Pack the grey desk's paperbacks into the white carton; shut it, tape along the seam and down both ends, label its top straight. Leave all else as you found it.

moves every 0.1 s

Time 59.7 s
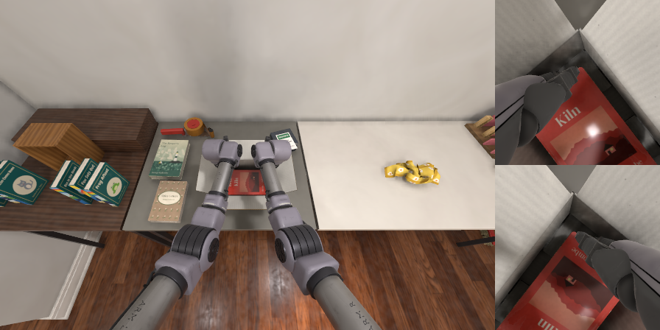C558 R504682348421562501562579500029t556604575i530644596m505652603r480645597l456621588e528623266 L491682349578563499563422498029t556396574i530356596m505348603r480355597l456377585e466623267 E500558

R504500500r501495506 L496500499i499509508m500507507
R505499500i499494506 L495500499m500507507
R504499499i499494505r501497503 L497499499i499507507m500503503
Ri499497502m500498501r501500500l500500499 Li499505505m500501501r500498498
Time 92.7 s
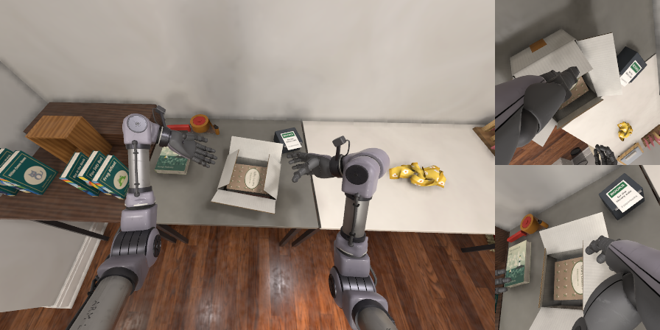C558 R531630323410541484512559580096t516462607i529632604m505633605r481633602l455625582e564645244 L469623349599490502490401491029t556396574i530357597m505346602r480356598l456377585e428627267 E500558

R500492500512488493500 L502488490494498496500
R500493500511488493500 L502490490494498496500
R501494500509489493500 L501490491495499497500
R500495500507492495500 L501493493496499498500
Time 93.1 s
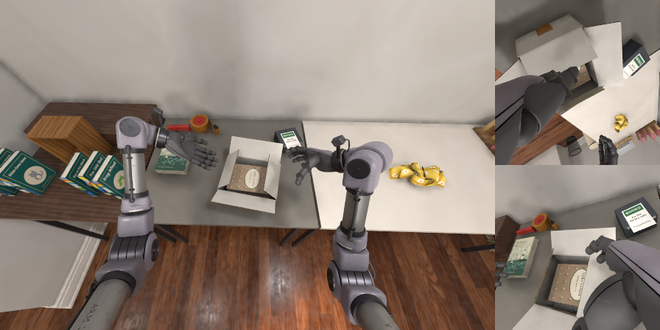C558 R532627323418553477504545589096t516462607i529632604m505633605r481633602l455625582e563643247 L470618346599486505486401499029t556396574i530357597m505346602r480356598l456377585e427629265 E500558

R500497500504496498500
hold
L500500500
hold
B500499502
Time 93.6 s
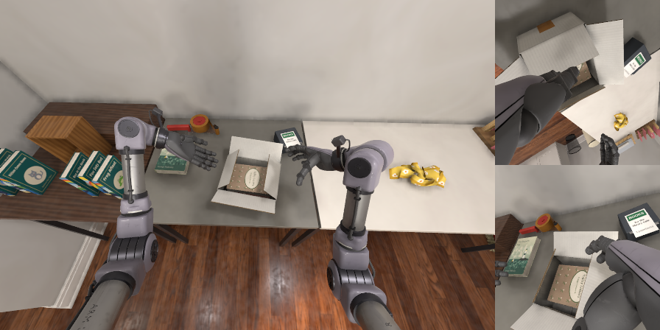C558 R532627323419554476502543590096t516462607i529632604m505633605r481633602l455625582e563642248 L470618345599485506485401500029t556396574i530357597m505346602r480356598l456377585e426629264 E500558

B501494508
B501485518
B502475530
L502500500 B504466542
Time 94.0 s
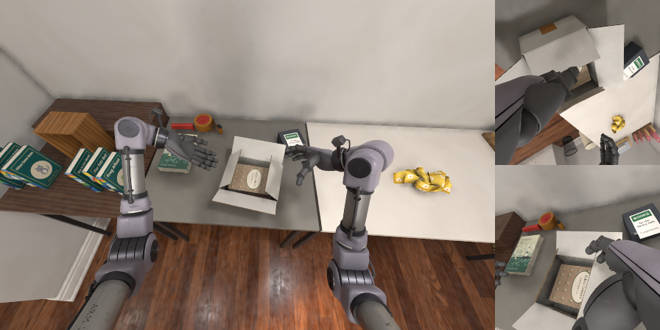C558 R531627323419554476502543590096t516462607i529632604m505633605r481633602l455625582e563642248 L470618345599485506485401500029t556396574i530357597m505346602r480356598l456377585e426629264 E500558

B506458552
B507450561
B507444569
B508440575
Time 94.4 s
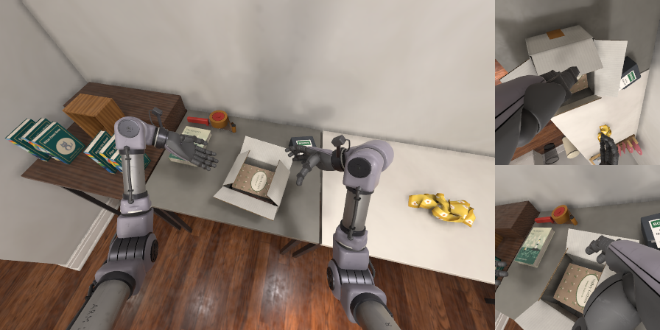C558 R532627323419554476502543590096t516462607i529632604m505633605r481633602l455625582e563642248 L470618345599485506485401500029t556396574i530357597m505346602r480356598l456377585e426629264 E500558

B509437579
B510433583
B511432584
B511432584
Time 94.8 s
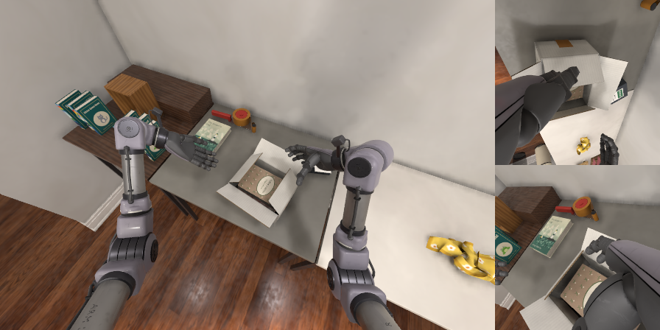C558 R532627323419554476502543590096t516462607i529632604m505633605r481633602l455625582e563642248 L470618345599485506485401500029t556396574i530357597m505346602r480356598l456377585e426629264 E500558

B511433583
B510437579
B509441574
B507446567
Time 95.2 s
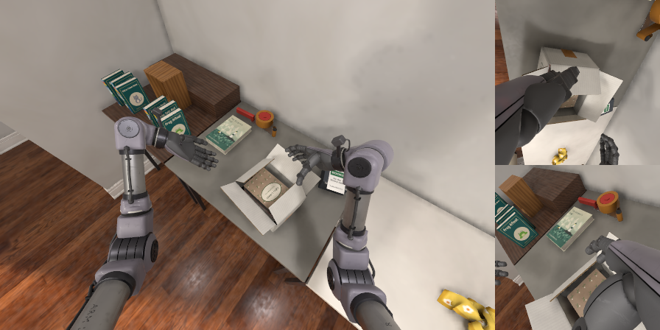C558 R532627323419554476502543590096t516462607i529632604m505633605r481633602l455625582e563642248 L470618345599485506485401500029t556396574i530357597m505346602r480356598l456377585e426629264 E500558

B506452560
B505459551
B504467542
B503475531
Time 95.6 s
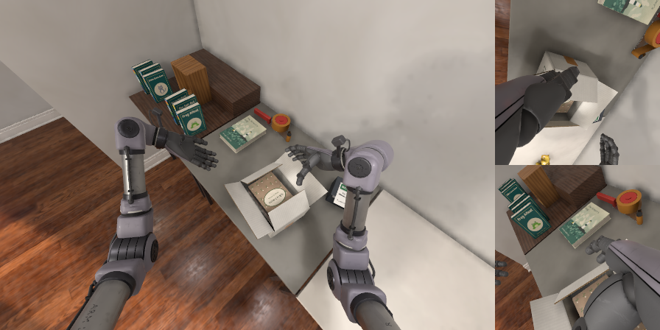C558 R532627323419554476502543590096t516462607i529632604m505633605r481633602l455625582e563642248 L470618345599485506485401500029t556396574i530357597m505346602r480356598l456377585e426629264 E500558

B502484520
hold
hold
hold
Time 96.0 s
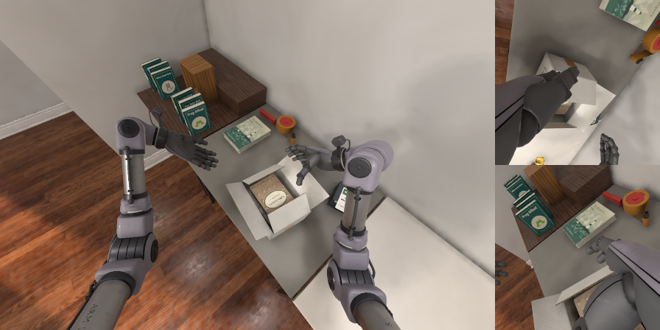C558 R532627323419554476502543590096t516462607i529632604m505633605r481633602l455625582e563642248 L470618345599485506485401500029t556396574i530357597m505346602r480356598l456377585e426629264 E500558

hold
hold
R500505501504496498500 L501504497498499499500
R500511502507492496500 L501509494496499498500
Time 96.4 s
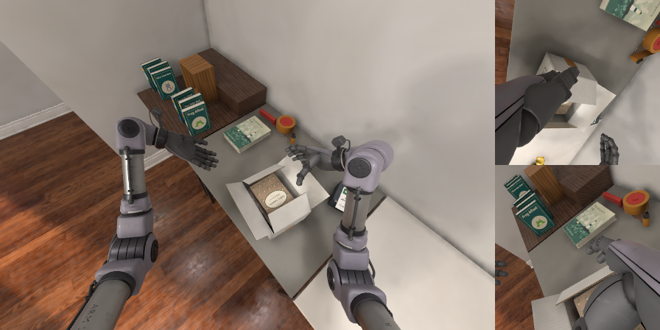C558 R532627323420555476501542591096t516462607i529632604m505633605r481633602l455625582e563643248 L470618345599485506485401500029t556396574i530357597m505346602r480356598l456377585e426630264 E500558

R500517502510488494500 L502514492494499497500
R501519502512487492500 L502514491493499496500
R501520503513486492500 L502515490493498496500
R501520502512486492500 L501515490493498497500
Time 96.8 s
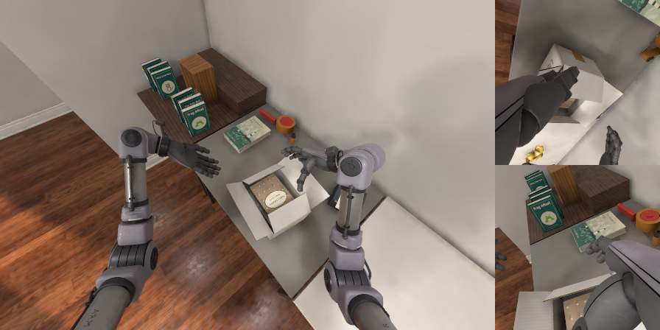C558 R532634324429565473490529595096t516462607i529632604m505633605r481633602l455625582e561643247 L471623342598481509481402508029t556396574i530357597m505346602r480356598l456377585e425634259 E500558

R501520502512486492500 L502514490493499497500
R501520503512486492500 L502513490493499496500
R501520502512486492500 L502514489493498496500
R502521502511486492500 L502515488492498497500
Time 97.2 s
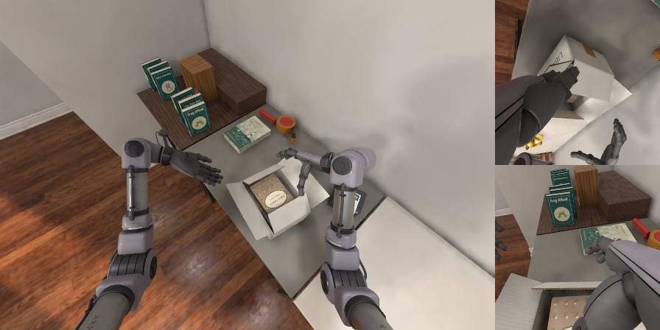C558 R533644325445578472471514595096t516462607i529632604m505633605r481633602l455625582e559644246 L471629337596477515475405518029t556396574i530357597m505346602r480356598l456377585e424638255 E500558

R502521502512486492500 L502514488492499497500
R502521502512486492500 L502512489493499497500
R501520502512485492500 L502512489493499497500
R502520501511486492500 L502512489493499497500
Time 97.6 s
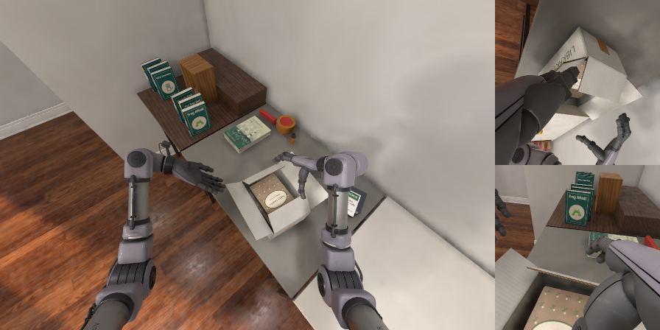C558 R535652326458587475456504590096t516462607i529632604m505633605r481633602l455625582e557645245 L472634333595476518471408527029t556396574i530357597m505346602r480356598l456377585e424641249 E500558

R502521502510486492500 L502514489493499497500
R502522501509487492500 L501515490493499497500
R501524501507490495500 L501522492495499498500
R501527500505494497500 L501529495497499498500
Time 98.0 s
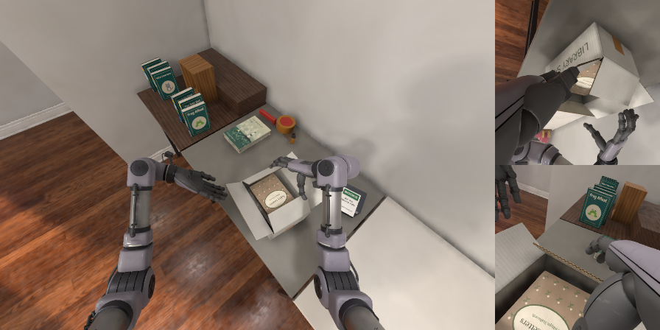C558 R536661327472594481439498579096t516462607i529632604m505633605r481633602l455625582e555646244 L473640329594474523467412535029t556396574i530357597m505346602r480356598l456377585e423644245 E500558

R501530500 L502533498499500499500
R500531500 L503533501
R499532501 L508522505
R500531500 L515508508
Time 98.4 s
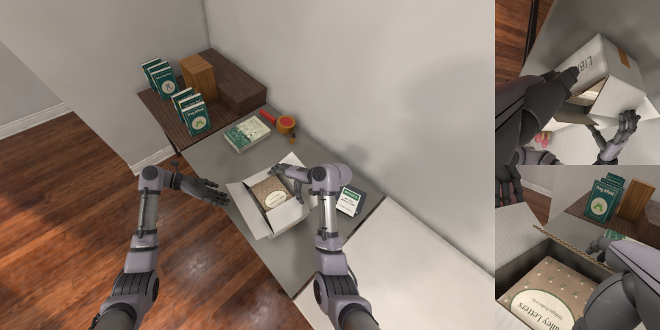C558 R536674327474595482436497577096t516462607i529632604m505634605r481634601l455625582e554647241 L474653329593473523466413536029t556396574i530357597m505346602r480356598l456377585e426645244 E500558

R501529499 L517501509
R501525499500500499500t499500500 L515499508
R500517498 L507500504
Rr500498502 L502500501
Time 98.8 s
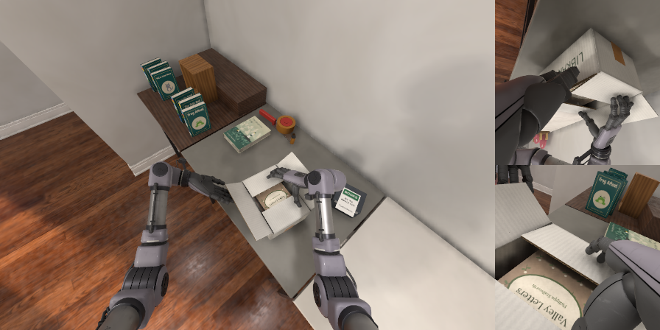C558 R536683328475595483436497577096t517462606i529632604m505634605r481635600l455625582e554648240 L480654332593473523466413536029t556396574i530357597m505346602r480356598l456377585e431644247 E500558

Rt498500500r500497502
Rt498500500r500497503
Rr500496503 L500500499
Rt497500500m500500501
Rr501495504
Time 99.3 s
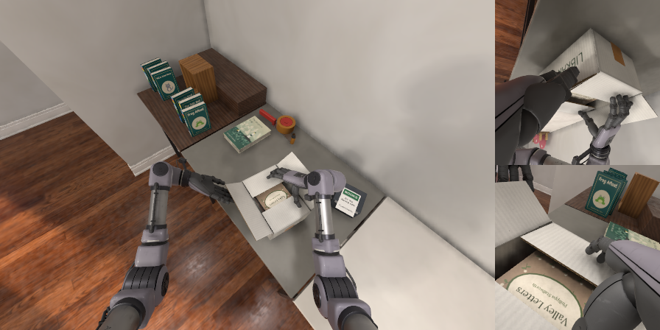C558 R536683328475595484437497577096t516462607i529632604m505634605r481635600l455625582e554648239 L480653332594473523466413536029t556396574i530357597m505346602r480356598l456377585e431644247 E500558

L499501498
hold
Rm500499500r501495504
hold
Rr501494505
L503496501
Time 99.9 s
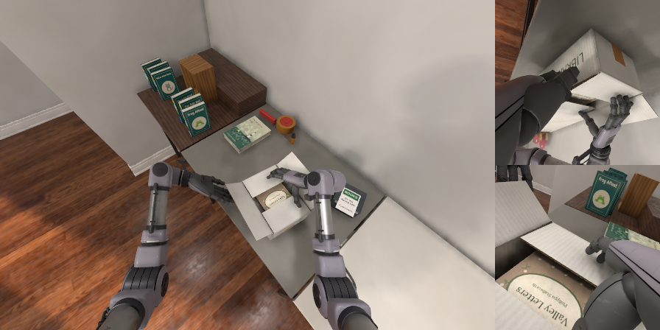C558 R536683328475595484437497577096t516462607i529632604m505633605r481635600l455625582e554648239 L480654332593473523466413536029t556396574i530357597m505346602r480356598l456377585e431645246 E500558

L507488503
Rr501493505 L513481507
L519478510
Rt497500499 L525480513
